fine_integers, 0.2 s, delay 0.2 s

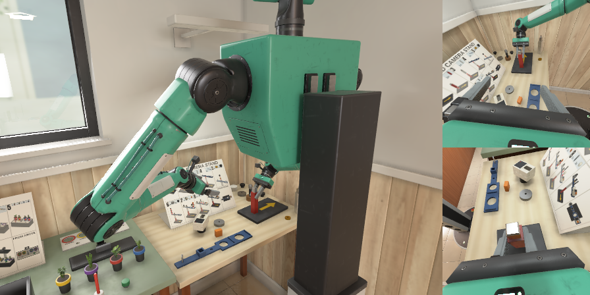R 564 -296 121, -8 71 -70, 99 12 1, 28. L 459 46 304, 33 -82 -46, -93 -20 -31, 110. Base. Camera -489 548 766, 82 -50 -26, -52 -85 -3
56430,-29617,12087,-16325,-18449,-6920,2820,45926,4575,30413,17075,-16565,13168,11000,0,0,0

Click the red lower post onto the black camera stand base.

56482,-29623,12190,-16332,-18533,-6993,4020,45870,4613,30427,17068,-16567,13186,11000,0,1,0
